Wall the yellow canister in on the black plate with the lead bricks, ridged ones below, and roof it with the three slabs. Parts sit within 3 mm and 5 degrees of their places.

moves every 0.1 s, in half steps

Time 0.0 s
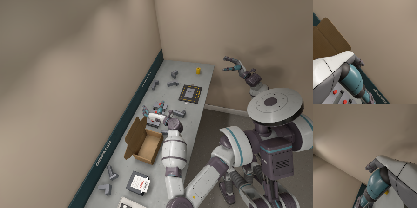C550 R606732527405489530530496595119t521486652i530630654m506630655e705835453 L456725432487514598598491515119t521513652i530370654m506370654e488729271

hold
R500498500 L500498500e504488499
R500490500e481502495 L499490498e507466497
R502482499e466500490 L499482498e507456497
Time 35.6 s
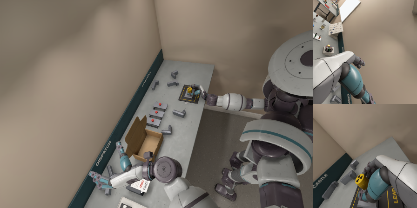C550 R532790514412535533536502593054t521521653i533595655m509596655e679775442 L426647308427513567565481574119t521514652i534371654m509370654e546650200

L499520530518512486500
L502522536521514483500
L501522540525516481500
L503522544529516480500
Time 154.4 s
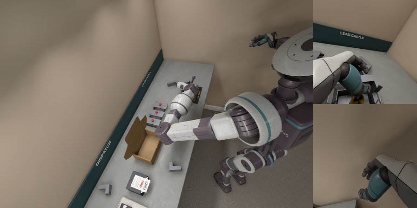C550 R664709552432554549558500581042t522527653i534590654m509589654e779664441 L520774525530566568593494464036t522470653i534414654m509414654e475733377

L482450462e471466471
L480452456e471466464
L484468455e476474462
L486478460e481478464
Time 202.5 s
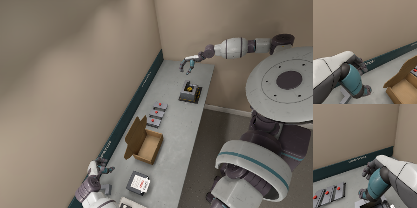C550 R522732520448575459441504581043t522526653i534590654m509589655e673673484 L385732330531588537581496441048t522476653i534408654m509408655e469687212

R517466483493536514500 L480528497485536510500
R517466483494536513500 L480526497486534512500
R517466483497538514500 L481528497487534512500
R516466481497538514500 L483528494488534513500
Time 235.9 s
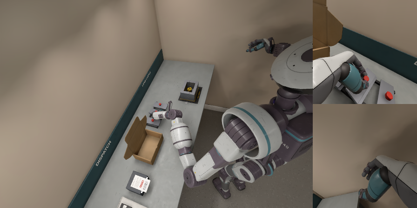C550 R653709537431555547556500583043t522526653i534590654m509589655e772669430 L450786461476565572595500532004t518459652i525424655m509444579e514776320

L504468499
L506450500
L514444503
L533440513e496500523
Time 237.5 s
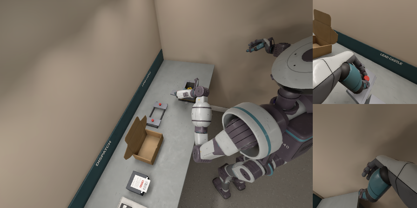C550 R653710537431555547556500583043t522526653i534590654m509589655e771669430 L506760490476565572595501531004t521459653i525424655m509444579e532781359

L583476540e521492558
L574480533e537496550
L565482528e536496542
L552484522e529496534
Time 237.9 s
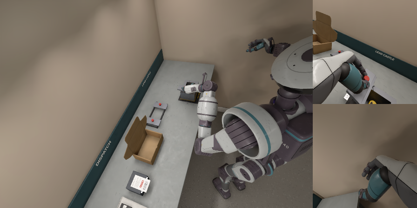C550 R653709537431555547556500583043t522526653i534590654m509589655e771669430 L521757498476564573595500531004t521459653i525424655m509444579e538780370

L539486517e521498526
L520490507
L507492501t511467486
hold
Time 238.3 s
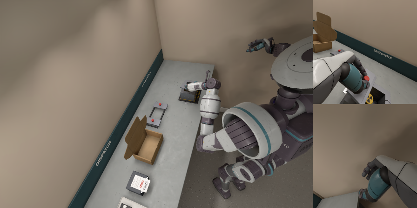C550 R653710538431555547556500583043t522526653i534590654m509589655e771669430 L526756501476564573595500531004t522459653i525424655m509444579e541779374

hold
hold
L500498496504496500500
L501502497506490498500
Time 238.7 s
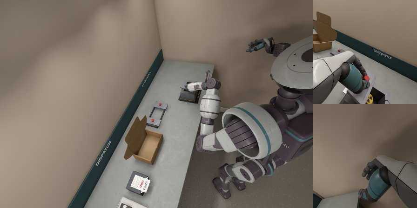C550 R653709537431555547556500583043t522526653i534590654m509589655e772669430 L526756501476564573595500531004t522459653i525424655m509444579e542779374

L503504497506486498500
L504504499507486497500
L503512497506488498500
L501520497504492499500
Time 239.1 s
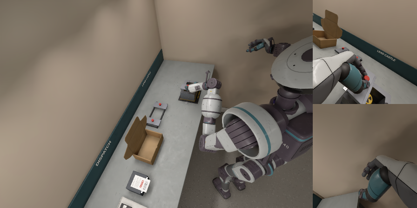C550 R653710537431555547556500583043t522526653i534590654m509589655e772669430 L526759501470562573591496540004t523459653i525424655m509444579e546780375

L501520497e501502491
L500518496
L499516496
L499514496
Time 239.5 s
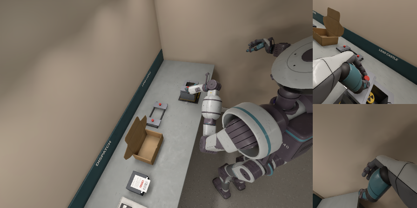C550 R653709537431555547556500583043t522526653i534590654m509589655e771669430 L526764501469561573591496542004t522459653i525424655m509444579e547781373

L497510499
L497506499
L499506498
L500504496
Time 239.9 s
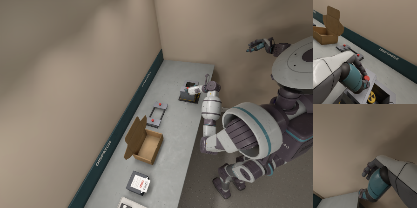C550 R653709537431555547556500583043t522526653i534590654m509589655e772669430 L526766501469561573591496542004t523459653i525424655m509444579e547781372

L505504491
L511504489
L507504491
L501504493
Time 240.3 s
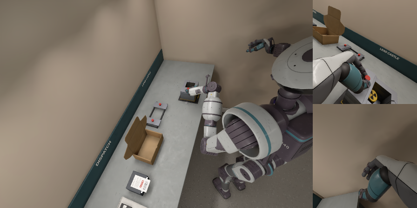C550 R653710537431555547556500583043t522526653i534590654m509589655e771669430 L527767500469561573591496542004t525459653i526425655m509444579e547782370

L494498496
L493500499
hold
hold
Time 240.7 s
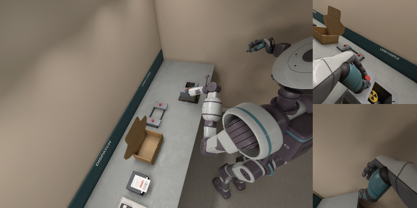C550 R653710537431555547556500583043t522526653i534590654m509589655e772669430 L526767500469561573591496542004t525459653i526425655m509444579e547782370

hold
L499496498
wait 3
L498502501500500500500t504479493i502520492
Lt501496499i500504499
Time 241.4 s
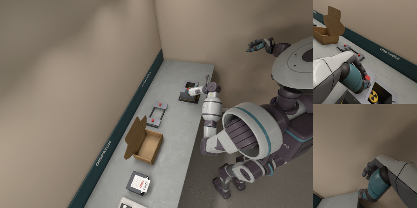C550 R653709537431555547556500583043t522526653i534590654m509589655e771669430 L526767499469561573591497542005t525460653i525425655m509444579e547782370

Lt500501500i500499500
hold
Lt500500499i500499500
L501500502i500499500
Lt500503500i500496500
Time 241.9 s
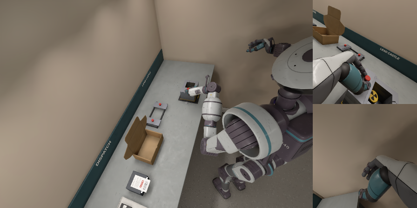C550 R653710537431555547556500583043t522526653i534590654m509589655e771669430 L526768499469561573591496542009t525463653i525423655m509444579e547782370

Lt499507500i499491500m500501506
Lt498509500i498491500m500500507
Lt498505500i498495500m500500507
Lt498501500i498498500m500500507
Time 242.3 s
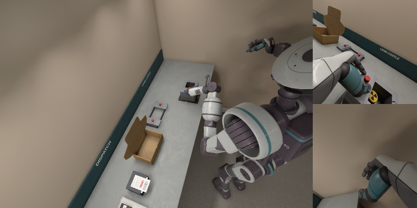C550 R653709537431555547556500583043t522526653i534590654m509589655e771669430 L526767500469561573591496542020t523471653i524415655m509444586e547782370

Li498499500m500501506
L501496497t499499500m500501506
L502486488m500500502
L505474481m500500502
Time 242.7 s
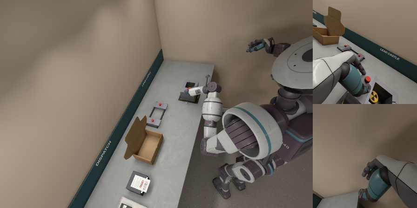C550 R653710537431555547556500583043t522526653i534590654m509589655e771669430 L526766498469561573591496542019t522470653i522414655m509445592e547782369

L510458472
L516452464i500501500e500500496
L518452458e499502492
L519460456e500504489
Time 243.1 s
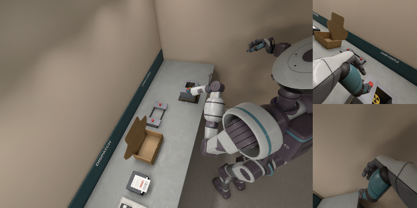C550 R653709537431555547556500583043t522526653i534590654m509589655e772669430 L530756490469561573591496541019t522470653i522415655m509445593e548782368

L520474459e505506485
L515486468e505504485
L509496484e503502490
L502500495
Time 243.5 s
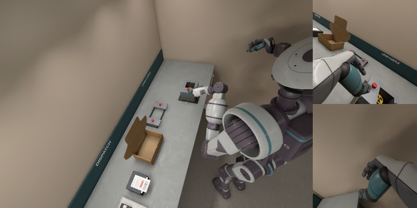C550 R653709537431555547556500583043t522526653i534590654m509589655e772669430 L533754485469561573591496542019t522470653i522415655m509445593e548783365

hold
hold
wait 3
L499500503
hold
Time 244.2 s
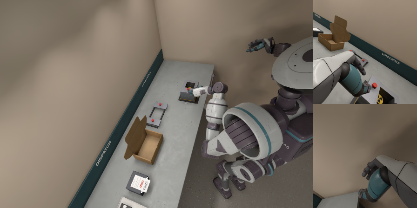C550 R653709537431555547556500583043t522526653i534590654m509589655e771669430 L532754485469561573591496542019t522470653i522415655m509445593e548783365

hold
hold
B500499501
B498496506
B495490515
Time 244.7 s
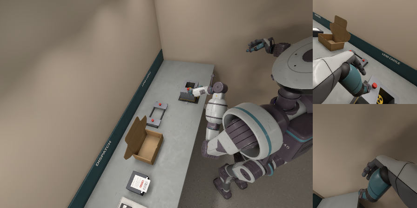C550 R652709537431555547556500583043t522526653i534590654m509589655e772669431 L532754485469561573591496542019t522470653i522415655m509445593e549783365

B493484524
B491479533
B489474540
B487469546
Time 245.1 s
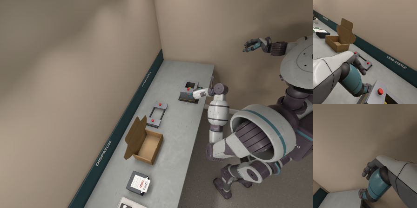C550 R645709540427555540548500588043t522526653i534590654m509589655e773669444 L530754477462561570587496550019t522470653i522415655m509445593e557783359

B486466551
B486464555
B485462558
B485461558
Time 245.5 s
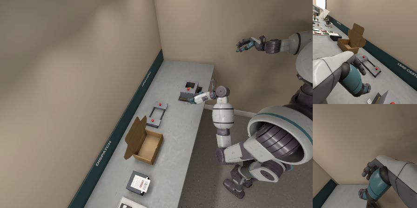C550 R632709543421555529534500594043t522526653i534590654m509589655e773669469 L528754463452561563578496563019t522470653i522415655m509445593e573783351

B485462557
B486464555
B487467551
B488470546
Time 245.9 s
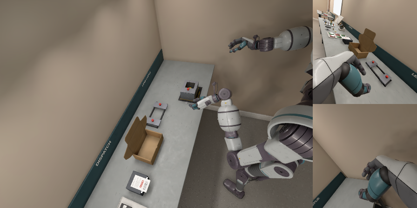C550 R618709545418555516519500598043t522526653i534590654m509589655e769669494 L528753449443561554567496574019t522470653i522415655m509445593e591783345

B489474540
B491479533
B493484524
B496490515
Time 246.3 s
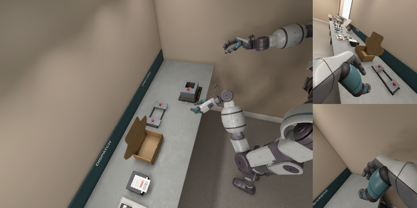C550 R609709544417555507509500600043t522526653i534590654m509589655e765669509 L530753440437561548559496581019t522470653i522415655m509445593e602783343

hold
hold
hold
hold
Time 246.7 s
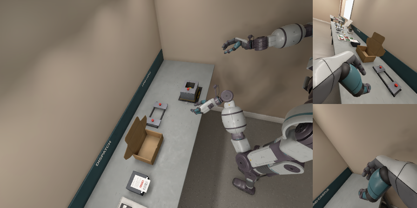C550 R608709544417555506508500600043t522526653i534590654m509589655e764669510 L529754439437561548558496581019t522470653i522415655m509445593e603783343

hold
L503500501
hold
hold
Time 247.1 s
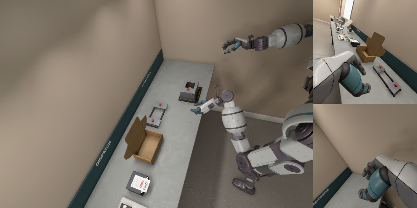C550 R608709544417555506508500600043t522526653i534590654m509589655e764669510 L530754439437561548558496581019t522470653i522415655m509445593e603783343

hold
L472506500497498497500t500502500i500498500
L444512501495496493500
L419518502491494488500e463484526
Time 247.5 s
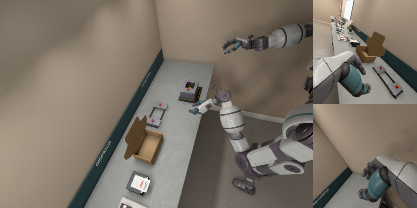C550 R608709544416555507508500600043t522526653i534590654m509589655e764669510 L524755439437563546557497582021t522471653i523414655m509445593e601782345

L406524501488492486500e453480532
L397522500488490486500e447474539
L395524501490490485500e447472541
L395522501489490483500e446468543
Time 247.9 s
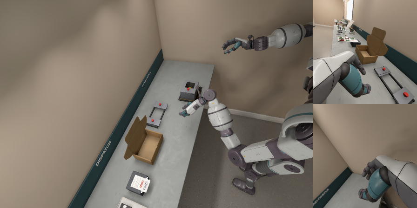C550 R608709544417555506508500600043t522526653i534590654m509589655e764669510 L504760438442573536551497586022t522471653i523413655m509445593e591777352

L395524501489490483500e444464544
L395524501489490483500e442460543
L395524501489490483500e440454544
L392524500489490483500
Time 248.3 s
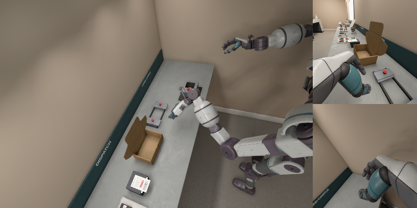C550 R608709544417555507508500600043t522526653i534590654m509589655e764669510 L482766438450583526544498590022t522471653i523413655m509445593e578769361

L395522501490490485500
L401522501490492487500
L410520502492492486500
L427516501496494489500
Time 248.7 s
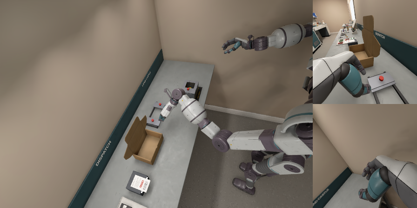C550 R608709544417555507508500600043t522526653i534590654m509589655e764669510 L463771437457589518539500592022t522471653i523413655m509445593e566757370

L447510502498496494500
L471508499
hold
L500500500
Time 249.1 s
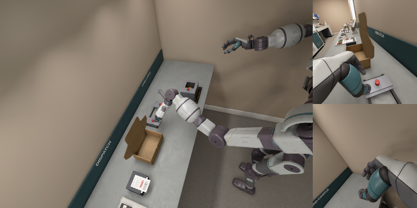C550 R608710544417555506508500600043t522526653i534590654m509589655e764669510 L454773437461591515536500593022t522471653i523413655m509445593e562752373

hold
hold
hold
hold
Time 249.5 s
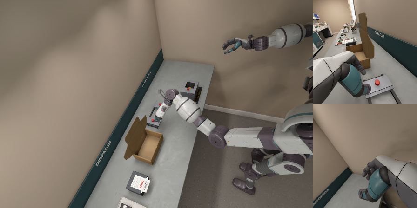C550 R608709544417555506508500600043t522526653i534590654m509589655e764669510 L454773437461591516536500593022t522471653i523413655m509445593e562752373

hold
L483504507
L467512515
L458526519e477468518
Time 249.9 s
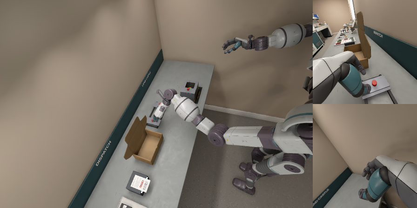C550 R608709544417555507508500600043t522526653i534590654m509589655e764669510 L450774439461591516536500593022t522472653i523413655m509445593e561750375

L460540518498502501500
L468550511
L480548508
L488542503
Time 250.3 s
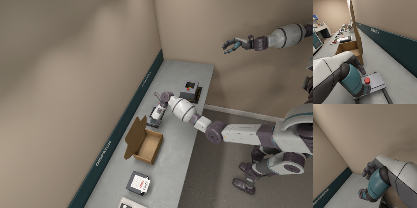C550 R608709544417555506508500600043t522526653i534590654m509589655e764669510 L444784441461591515537501593022t522472653i523413655m509445593e558745379

L493532503
L496518501
L498506501
hold
Lt500496500i500504500
